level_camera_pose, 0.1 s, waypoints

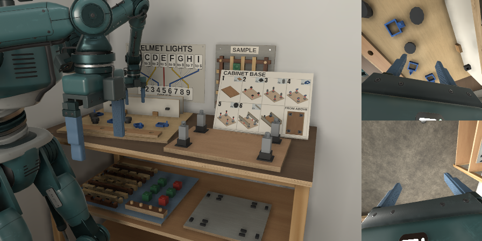R -142 189 515, 0 100 0, 36 0 93, 110. L -228 345 1498, 0 100 0, 86 0 51, 74. Base. Camera 462, 0 29 96, 100 0 0
R464547379500600500536500593110 L443586624500600500586500551074 B500500500

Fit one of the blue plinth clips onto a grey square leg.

L424590635500600500600500510074 B499500500
